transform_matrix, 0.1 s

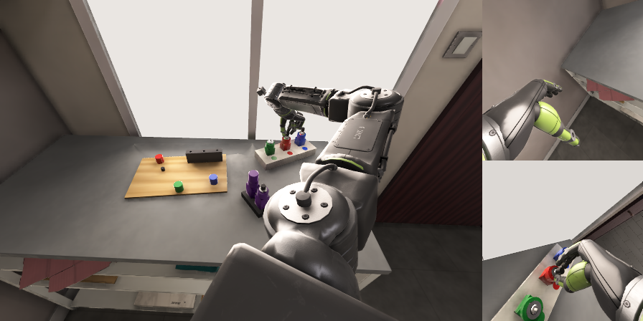R 207 -779 121, 1 -5 -100, -46 -89 3, 18, tips 15 30 125, 24 61 126, 7 64 125, -10 42 59, -22 41 54. L 580 111 231, 0 0 -100, -100 0 0, 96, tips 15 12 123, 21 -106 124, 4 -106 125, -13 -107 122, -28 -104 102. Base. Head -63 41. Camera 60 -78 570, 35 -67 -66, -89 -46 0
right matrix: 0.887 -0.462 0.014 0.207 -0.461 -0.886 -0.045 -0.779 0.033 0.034 -0.999 0.121; gripper: 0.018; thumb: 0.015 0.030 0.125; index: 0.024 0.061 0.126; middle: 0.007 0.064 0.125; ring: -0.010 0.042 0.059; little: -0.022 0.041 0.054
left matrix: 0.001 -1.000 -0.002 0.580 -1.000 -0.001 0.002 0.111 -0.002 0.002 -1.000 0.231; gripper: 0.096; thumb: 0.015 0.012 0.123; index: 0.021 -0.106 0.124; middle: 0.004 -0.106 0.125; ring: -0.013 -0.107 0.122; little: -0.028 -0.104 0.102
base: 0.000 0.000 0.000
head: -1.091 0.720

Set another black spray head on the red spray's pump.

right matrix: 0.891 -0.454 0.013 0.208 -0.454 -0.890 -0.044 -0.778 0.031 0.033 -0.999 0.131; gripper: 0.028; thumb: 0.015 0.025 0.125; index: 0.023 0.068 0.125; middle: 0.007 0.067 0.125; ring: -0.010 0.043 0.062; little: -0.021 0.040 0.057
left matrix: 0.001 -1.000 -0.003 0.580 -1.000 -0.001 0.002 0.111 -0.002 0.003 -1.000 0.231
head: -1.090 0.719
